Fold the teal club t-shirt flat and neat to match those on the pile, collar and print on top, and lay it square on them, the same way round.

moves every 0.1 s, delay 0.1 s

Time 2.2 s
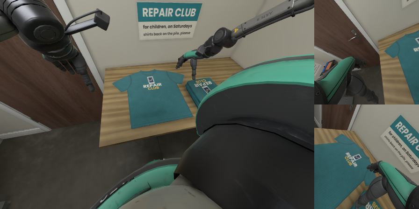C553 R543583368500600500439500579096t515488623i521606624m504606625r487607622l472604602e588480292 L443559320501600500561500421096t515512623i521394624m504394625r487393622l472396602e398527240 E462549

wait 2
R497499502501499501500
R493498506503498502500
R489496511505497504500
R485494515507497506500e508511506
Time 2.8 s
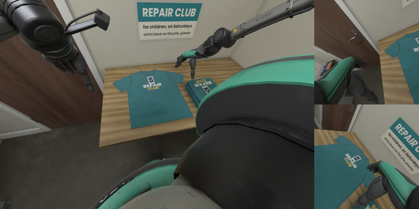C553 R542582369499600502438497578096t515488623i521606624m504606625r487607622l472604602e589481293 L443560320501600500561500421096t515512623i521394624m504394625r487393622l472396602e398527240 E462549

R481492519510496507500e509515507
R478490523512496508500e510519509
R476488527514496509500e513524510
R476484531516497509500
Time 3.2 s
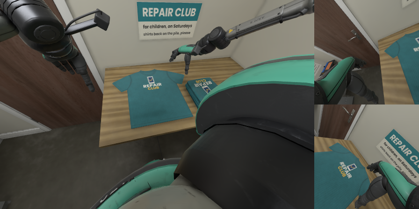C553 R533579378488598515435481573096t515488623i521606624m504606625r487607622l472604602e593487296 L443559320501600500561500421096t515512623i521394624m504394625r487393622l472396602e398527240 E462549

R477483534517499508500
R478482535517501508500
R480482537517503507500e511539515
R483483537516505506500e509544516
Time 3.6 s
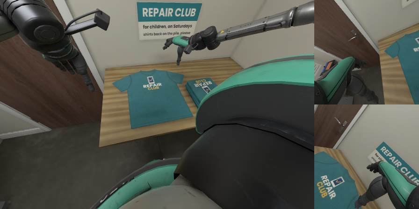C553 R524572392478590537437458566096t515488623i521606624m504606625r487607622l472604602e597498301 L443559320501600500561500421096t515512623i521394624m504394625r487393622l472396602e398527240 E462549

R486487536513507504500e506546516
R487491534511508502500e501547517
R488496530507508500500e497547517
R488501526504507498500e493547517
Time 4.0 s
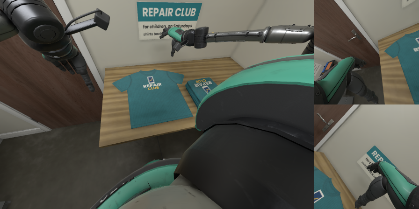C553 R518567407478582553446445563096t515488623i521606624m504606625r487607622l472604602e599515307 L443559320501600500561500421096t515512623i521394624m504394625r487393622l472396602e398527240 E462549

R486506521500505497500e489546517
R482511515497503496500
R478516509494500495500
R475521504491496494500e477540514
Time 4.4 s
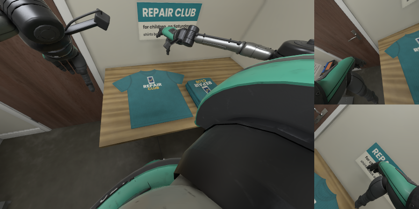C553 R512571415485584552447448567096t515488623i521606624m504606625r487607622l472604602e595534314 L443560320500600500561500421096t515512623i521394624m504394625r487393622l472396602e398527240 E462549

R475525501490494492500e473537514
R476532499489492488500e470533514
R475535495488490485500e466528514
R471533490488486485500e464523514
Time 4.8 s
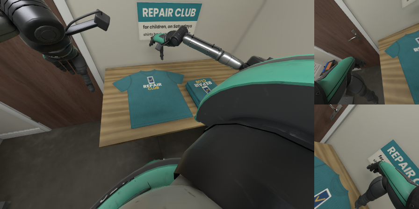C553 R503583414492592538436466569096t515488623i521606624m504606625r487607622l472604602e585549320 L443560320500600500561500421096t515512623i521394624m504394625r487393622l472396602e398527240 E462549

R467526485489483487500e464517513
R465521481490481489500
R465514480492480491500
R468510480493481493500
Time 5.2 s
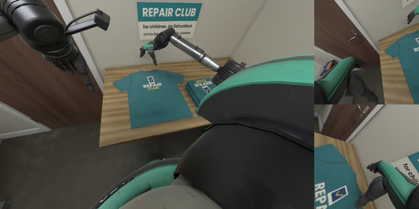C553 R490593408502598522417489555096t515488623i521606624m504606625r487607622l472604602e570556325 L443560320500600500561500421096t515512623i521394624m504394625r487393622l472396602e398527240 E462549

R472506482495483494500
R477503484496486496500
R483501488497489497500
R489500492498493498500
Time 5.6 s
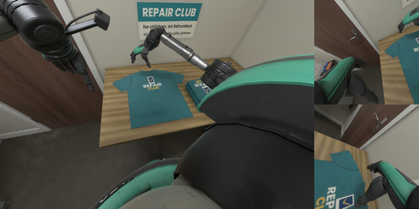C553 R479596400504599516406499535096t515488623i521606624m504606625r487607622l472604602e560558328 L443559320500600500561500421096t515512623i521394624m504394625r487393622l472396602e398527240 E462549

hold
hold
hold
hold
B498496502
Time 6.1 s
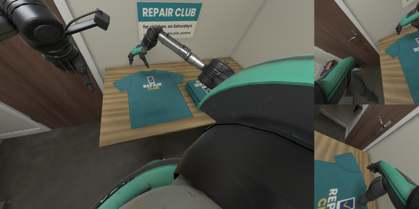C553 R477596399505599515405500531096t515488623i521606624m504606625r487607622l472604602e557558329 L443559320501600500561500421096t515512623i521394624m504394625r487393622l472396602e398527240 E462549

B495488505
B491480509
B488472512
B485466515
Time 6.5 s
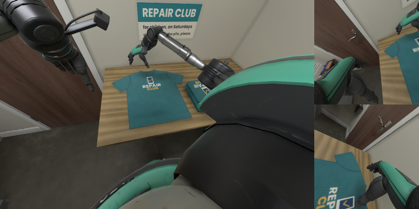C553 R478596399506599515405501531096t515488623i521606624m504606625r487607622l472604602e558558328 L444560320501600500561500421096t515512623i521394624m504394625r487393622l472396602e398527240 E462549

B484459518
B482456520
R500500500 B481453521
B480452521
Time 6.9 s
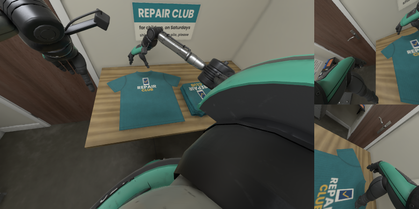C553 R477596399505599515405500531096t515488623i521606624m504606625r487607622l472604602e556558328 L443560320501600500561500421096t515512623i521394624m504394625r487393622l472396602e396527240 E462549

B480452521
B481454520
B482457519
B484462517
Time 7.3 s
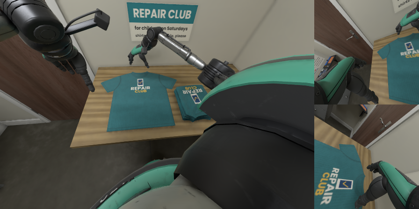C553 R477596399505599515405500531096t515488623i521606624m504606625r487607622l472604602e555558328 L443559320500600500561500421096t515512623i521394624m504394625r487393622l472396602e396527240 E462549

B486468515
B489475511
B493482508
B496491504
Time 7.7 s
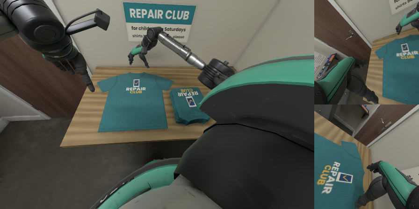C553 R477596399505599515405500531096t515488623i521606624m504606625r487607622l472604602e556558328 L443559320500600500561500421096t515512623i521394624m504394625r487393622l472396602e397527240 E462549

hold
L497500499 B499499500
hold
B499497501
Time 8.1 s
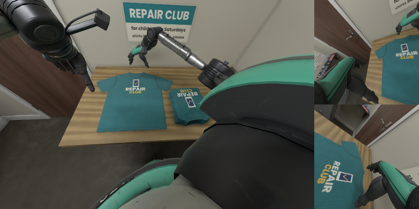C553 R478596399505599515405500531096t515488623i521606624m504606625r487607622l472604602e558558329 L444560320501600500561500421096t515512623i521394624m504394625r487393622l472396602e399527240 E462549

B499496502
B498494502
B497494503
B497494503
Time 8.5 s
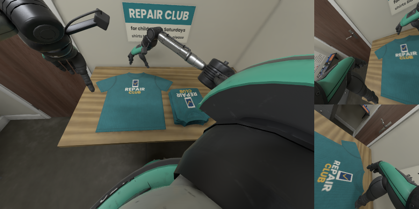C553 R477596399505599515405500531096t515488623i521606624m504606625r487607622l472604602e557558329 L443559320501600500561500421096t515512623i521394624m504394625r487393622l472396602e398527239 E462549

B497494503
B497493503
B496492504
B496491504
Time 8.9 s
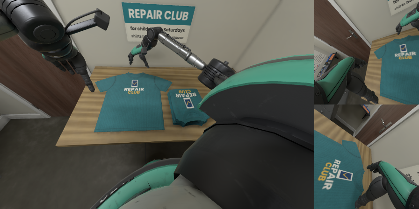C553 R477596399505599515405500531096t515488623i521606624m504606625r487607622l472604602e557558329 L443559320501600500561500421096t515512623i521394624m504394625r487393622l472396602e398527240 E462549

B496490504
B496490504
B496490505
B496490505
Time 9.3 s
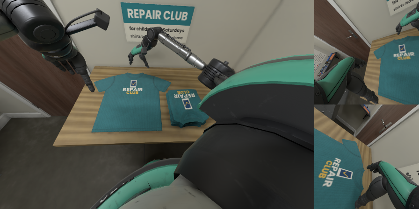C553 R477596399505599515405500531096t515488623i521606624m504606625r487607622l472604602e557558329 L443559320501600500561500421096t515512623i521394624m504394625r487393622l472396602e398527240 E462549

B495489505
B495489504
B495489504
B496489505
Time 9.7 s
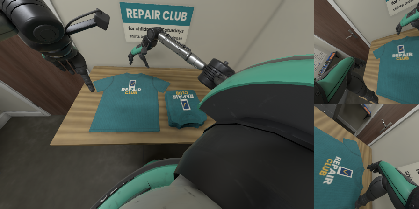C553 R477596399505599515405500531096t515488623i521606624m504606625r487607622l472604602e557558329 L443559320501600500561500421096t515512623i521394624m504394625r487393622l472396602e398527240 E462549

B495489505
B495490505
B496490504
B496490504
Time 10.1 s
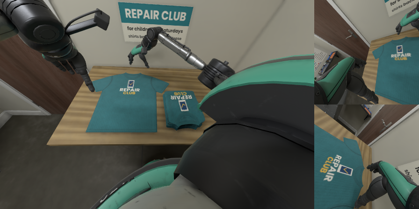C553 R477596399505599515405500531096t515488623i521606624m504606625r487607622l472604602e557558328 L443559320501600500561500421096t515512623i521394624m504394625r487393622l472396602e398527239 E462549

B496491504
B496492504
B497492504
B497492504
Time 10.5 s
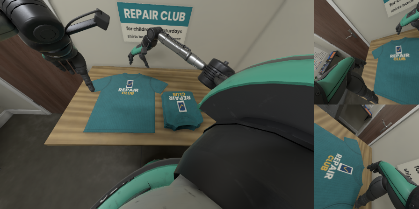C553 R477596399505599515405500531096t515488623i521606624m504606625r487607622l472604602e557558329 L443559320500600500561500421096t515512623i521394624m504394625r487393622l472396602e398527239 E462549

B497493503
B497494502
B498495502
B498496502
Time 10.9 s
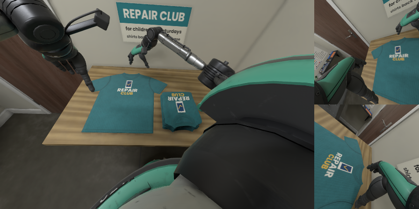C553 R477596399505599515405500531096t515488623i521606624m504606625r487607622l472604602e557558329 L443559320501600500561500421096t515512623i521394624m504394625r487393622l472396602e398527239 E462549

B498496502
hold
hold
hold
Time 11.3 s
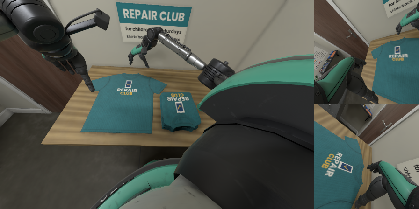C553 R477596399505599515405500531096t515488623i521606624m504606625r487607622l472604602e557558329 L443559320500600500561500421096t515512623i521394624m504394625r487393622l472396602e398527240 E462549

hold
hold
hold
hold
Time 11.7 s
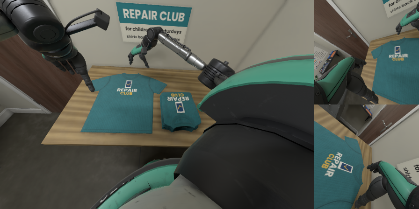C553 R477596399505599515405500531096t515488623i521606624m504606625r487607622l472604602e558558329 L443559320501600500561500421096t515512623i521394624m504394625r487393622l472396602e399527240 E462549

hold
hold
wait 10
R501501501t500502501i500498501m500497500r500497500l500498501 L506502498500499500500t500498501i500502501m500503500r500503500l500502501
R502503503t500508501i500492501m500492500r500492500l500494503 L511504496500497500500t500492501i500508501m500508500r500508500l500506503
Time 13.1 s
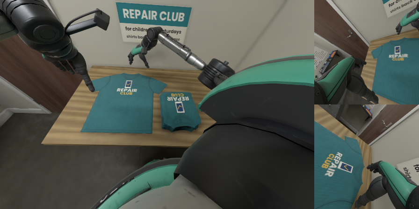C553 R477596399505599515405500531096t515488623i521606624m504606625r487607622l472604602e558558329 L443559320501600500561500421096t515512623i521394624m504394625r487393622l472396602e398527240 E462549

R503505505501499500500t500511501i500489501m500488500r500488500l500492504 L517507494500496500500t500489501i500511501m500512500r500512500l500508504
R503506505t500512500i500487500m500488500r500488500 L519509493500495500500t500488500i500513500m500512500r500512500
R503507505t500512500i500489500m500488500r500488500l501495502 L522512492500495500500t500488500i500511500m500512500r500512500l501505502
R503508506501499499500t500503500i500499500m500499500r500494500l501494503 L523514492500494500500t500497500i500501500m500501500r500506500l501506503e511497512
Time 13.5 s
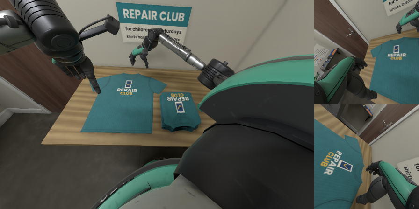C553 R478597401505599516405500530080t515499624i521593625m504594625r488594622l472597606e557558329 L449562318501600500565500424080t515501624i521407625m504406625r488405622l472403606e401528242 E462549

R504509507t500514500i500494500m500496500r500494500l500491503 L524518492500494500500t500486500i500506500m500505500r500506500l500509503e511487511
R504510507502499500500t500505500i500496500m500496500r500497500l500493502 L525520492500493500500t500496500i500504500m500504500l500507502e515480513
R504512507502499500500t500503500r500497500 L525524491500492500500t500497500e517482514
R504513506t500502500i500498500m500499500 L525527491500492500500t500495500i500503500e519493516
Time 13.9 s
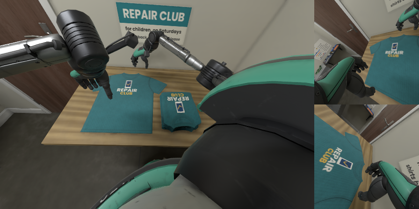C553 R480601403506598517404500529061t515511624i521586626m504588625r488586622l472588609e556559329 L459569315501600500571500430060t515489624i521414625m504413625r488414622l472412609e406524247 E462549

R503514506502499499500t500499500i500499500m500498500 L523531491499492500500t500501500i500501500m500502500e520505517
R503514506t500499500 L522533492499492500500e519514516
R502515505502499500500 L520535492500491500500m500501500e519518515
R502515505501499500500 L519537493500491500500e519522514
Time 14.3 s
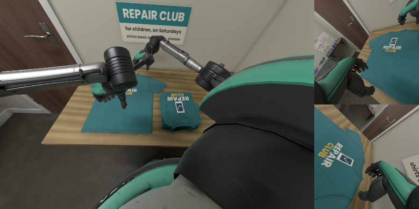C553 R481607406506598519404501528059t515511624i521584626m504585625r488585622l472587609e555560328 L468581311500600500579500439058t515489624i521416626m504415625r488415622l473413609e413525253 E462549

R502516503501498500500 L517538493500492500500e517533511
R501514503501499500500 L515538495500492500500e516543507
R501515502 L512537495500492500500e515549502
R500515502 L510536496500493500500e515548498
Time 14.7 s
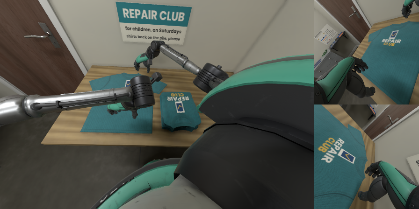C553 R482613408506598521403500526060t515510624i521584626m504584625r488585622l472587609e554562328 L475596308500600500586500448060t515490624i521416626m504416625r488415622l473413609e420537258 E462549

R500515502 L508536496500496500500e512545494
R501514502 L506536496e511542490
R500513501 L505535497e510539488
R500511500 L504532498e510536487
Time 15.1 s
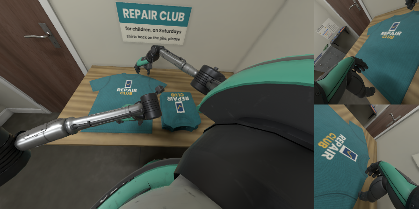C553 R482619409506598521404500526060t515510624i521584626m504584625r488585622l472587609e551563327 L479610307500600500589500454060t515490624i521416626m504416625r488415622l473413609e425555256 E462549

R500510500 L503529498e509531487
R501508500 L502524498e507525489
R500504500 L501514499e505514493
hold
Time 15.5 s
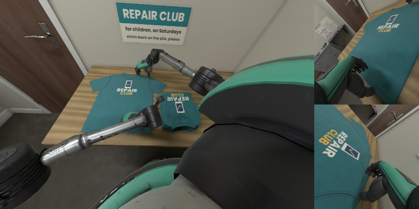C553 R482623409506598521404500526060t515510624i521584626m504584625r488585622l472587609e550565327 L480622306500600500589500454060t515490624i521416626m504416625r488415622l473413609e429568251 E462549

hold
hold
R500500500 L500500500
R500503501501499500500 L500503501
R499506501501499501500 L500507501500499501500
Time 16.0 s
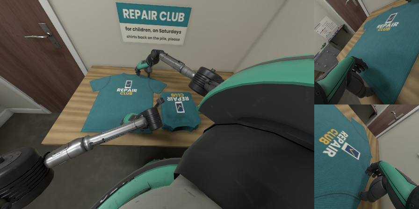C553 R482624409506598521403500526060t515510624i521584626m504584625r488585622l472587609e550565327 L480624306500600500589500454060t515490624i521416626m504416625r488415622l473413609e429569250 E462549

R499508501501499502500 L501509501
R500508502501500502500 L501509502501499501500
R501506502501500502500 L501506501
R500504501 L500504500
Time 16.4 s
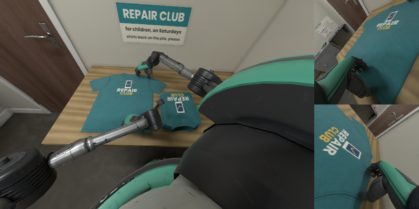C553 R482627409504597523403498525060t515510624i521584626m504584625r488585622l472587609e549566326 L480627307499600500589501455060t515490624i521416626m504416625r488415622l473413609e431570250 E462549

R499503500 L500503499
R499503501
R500504501
L500503500
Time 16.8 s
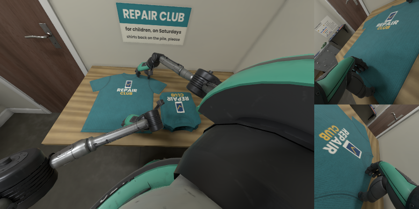C553 R482628410502597523403496525061t515509624i521584626m504584625r488585622l472587609e548566326 L480627307499600501589501455060t515490624i521416625m504416625r488415622l473413609e431571250 E462549

hold
hold
Lt500501500
hold
R501504501
hold
Rt501501500 Li500499500
hold
Rt501502500
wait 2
Rt500506500i500495500m500495500r500495500l500495500 Lt500495500i500505500m500505500r500505500l500505500
hold
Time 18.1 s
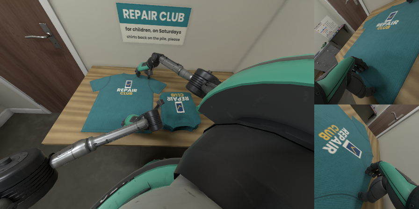C553 R482628410503597523403497525061t515509624i521584626m504584625r488585622l472587609e547566326 L480627307499600501589501455060t515490624i521416625m504416625r488415622l473413609e431571250 E462549

Ri500495500m500495500r500495500l500496500 Lt500495500i500505500m500505500r500505500l500504500
Rt501505500i500495500m500495500r500495500l500496500 Lt500495500i500505500m500505500r500505500l500504500
Rt501505500i500495500m500495500r500495500l500496500 Li500505500m500505500r500505500l500504500
Ri500494500m500495500r500495500l500496500 Lt501495500i500505500m500505500r500505500l500504500
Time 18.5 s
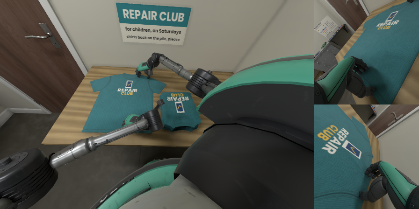C553 R482628410503597523403497525052t514512624i521579626m504578625r488579622l472581609e547566326 L480627307499600501589501455052t514488624i521421626m504421625r488421622l473419609e431571250 E462549

Rt501505501i500494500m500495500r500495500l500496500 Lt501495500i500505500m500505500r500505500l500504500
Rt501505501i500494500m500495500r500495500l500496500 Lt501495500i500506500m500505500r500505500l500504500
Rt501505500i500494500m500495500r500495500l500496500 Lt500495500i500506500m500505500r500505500l500504500
Rt501506500i500494500m500495500r500495500l500496500 Lt500495500i500506500m500505500r500505500l500504500
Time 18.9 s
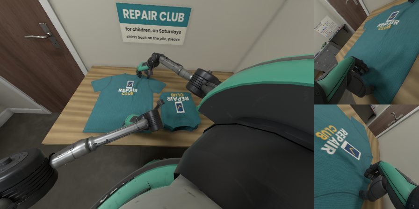C553 R482628410503597523403497525043t514514625i521572626m504572625r488572622l472575609e547566326 L480627307499600501589501455044t515485624i521426626m504426625r488428622l472425609e431571251 E462549

Rt501507500i500494500m500495500r500495500l500495500 Lt500495500i500506500m500505500r500505500l500505500
Ri500493500m500495500r500495500l500495500 Lt501495500i500507500m500505500r500505500l500505500
Rt502507500i500493500m500495500r500495500l500495500 Lt501495500i500507500m500505500r500505500l500505500
Rt502508500i500493500m500495500r500495500l500495500 Lt500495500i500507499m500505500r500505500l500505500
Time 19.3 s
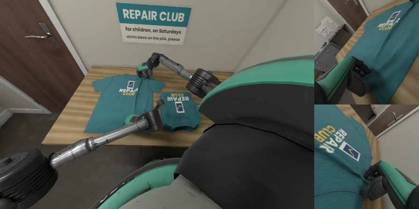C553 R482628410503597523403497525032t513518625i521565626m504565625r488566622l472569609e547566326 L480627307499600501589501455034t515481624i521432626m504432625r488434622l472430609e431571250 E462549

Rt502508500i500493500m500495500r500495500l500494500 Lt500495500i500508499m500505500r500505500l500505500
Rt501508500i500492500m500495500r500495500l500494500 Lt500495500i500507499m500505500r500505500l500506500
Rt501508499i500492499m500495499r500495500l500494500 Lt500494500i500506500m500505500r500505500l500506500
Rt501508500i500491499m500494500r500495500l500494500 Lt500494500i500505500m500505500r500505500l500506500
